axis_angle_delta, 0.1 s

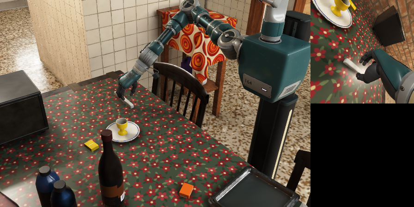R 377 -518 49, -1 -28 -96, 100 0 -1, 34, tips 15 22 125, 23 71 125, 6 71 126, -10 40 66, -21 39 60. Camera 1032 652 856, -49 -69 -54, -82 58 0

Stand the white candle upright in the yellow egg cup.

position: 0.0 0.0 -1.3; rotation: 0.86 -0.50 -0.02 0.3; gripper: 3.4; thumb: 0.0 0.0 0.0; index: 0.0 0.0 0.1; middle: 0.0 0.0 0.0; ring: 0.1 0.0 0.0; little: 0.0 0.0 0.0
